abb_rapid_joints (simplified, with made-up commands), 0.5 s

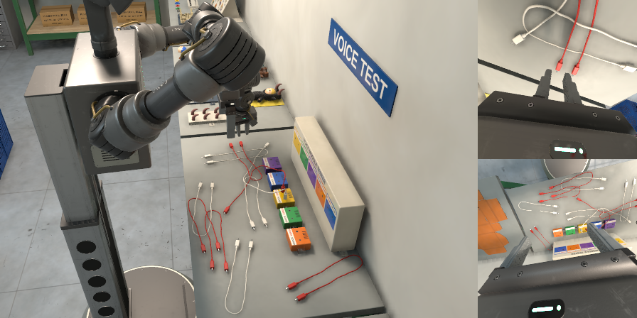R joints 136 31 -94 136 -73 41 -160, 344 -176 474, 0 0 -100, 0 100 0, 110. L joints 87 34 -123 98 -66 -17 -109, 500 339 83, 7 23 -97, -99 -9 -10, 24. Torso joints 842. Base. Camera 181 -1137 1086, 16 78 -60, 98 -20 0
T_ROB_R: MoveAbsJ [136.1,30.7,-94.0,135.8,-72.6,41.1,-159.7], v10, fine, tool0;
T_ROB_R: g_MoveTo 110.0;
T_ROB_L: MoveAbsJ [87.0,33.6,-122.8,98.0,-66.3,-16.6,-108.9], v10, fine, tool0;
T_ROB_L: g_MoveTo 23.8;
Set_torso [842.1];
Set_base [0.0,0.0,0.0];

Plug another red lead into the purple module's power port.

T_ROB_L: MoveAbsJ [83.0,29.6,-125.9,88.1,-66.3,-13.9,-118.0], v100, fine, tool0;
Set_base [-0.1,0.0,0.0];
